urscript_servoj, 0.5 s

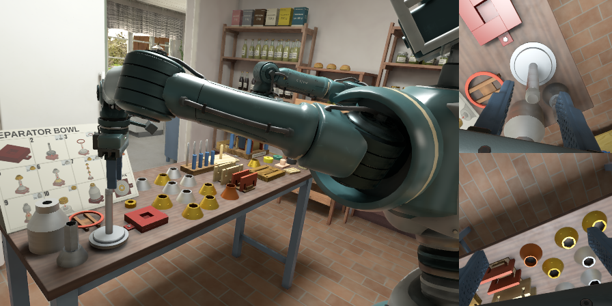R joints 98 10 -85 79 -83 98 -110, 477 11 256, 0 0 -100, 0 100 0, 110. L joints 108 52 -120 68 -73 81 -108, 540 418 176, -1 0 -100, -87 50 1, 47. Torso joints 349. Base. Camera -149 640 470, 74 -62 -28, -62 -78 10
servoj([1.7124, 0.1661, -1.4804, 1.3717, -1.4566, 1.7086, -1.9209]) # right
rq_move(0) # right
servoj([1.8928, 0.9006, -2.1014, 1.1890, -1.2781, 1.4077, -1.8860]) # left
rq_move(145) # left
set_torso([0.349])
set_base([0.000, 0.000, 0.0000])

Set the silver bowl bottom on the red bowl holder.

servoj([1.7933, 0.8795, -2.1014, 1.1262, -1.2954, 1.3234, -1.9208]) # left
rq_move(185) # left
